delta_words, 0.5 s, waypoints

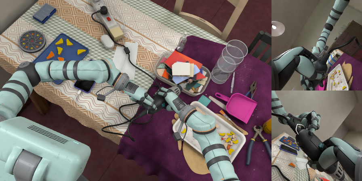R 146 977 447, -49 76 43, -40 -64 66, 19, tips 13 19 102, 17 53 106, 2 48 104. L 110 944 398, 62 73 -28, -61 68 42, 22, tips 13 -15 104, 12 -63 105, 5 -36 58. Base. Camera 1155, 6 90 44, 100 -7 0

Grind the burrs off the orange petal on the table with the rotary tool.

R right 4 up 2 away 1 tipnear 2 ccw 2 tipleft 3 close 15t500509498i500493498m501500500 L right 0 close 17t501491499i501512498m500500497 B500500500
